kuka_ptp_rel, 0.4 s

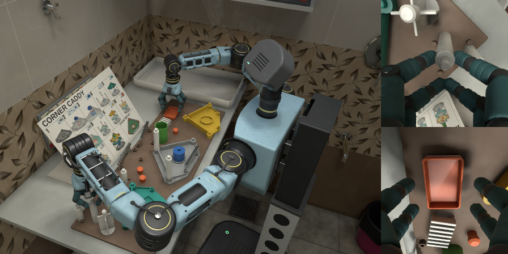R joints 105 35 -105 84 -77 85 33, 534 -167 62, 0 0 -100, -97 -25 0, 67, tips 19 -42 131, 19 42 131, -19 42 131, -19 -42 131. L joints 98 83 -86 99 93 -101 -114, 428 451 100, 0 0 -100, 65 76 0, 15, tips 19 16 130, 19 -15 130, -19 -5 128, -19 6 127. Torso joints 613. Base. Camera -134 835 904, 38 -68 -63, -85 -52 4

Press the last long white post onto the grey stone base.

R: GRIP(68.0)
L: PTP_REL {A1 1.69, A2 -1.20, A3 2.03, A4 2.30, A5 1.69, A6 -3.39, A7 8.50}
L: GRIP(0.6)
L: SET_thumb({thumb_x 0.0, thumb_y -7.0, thumb_z -5.5})
L: SET_index({index_x 0.0, index_y 9.9, index_z -8.9})
L: SET_middle({middle_x 0.0, middle_y 10.0, middle_z -7.9})
L: SET_ring({ring_x 0.0, ring_y -9.9, ring_z -7.9})
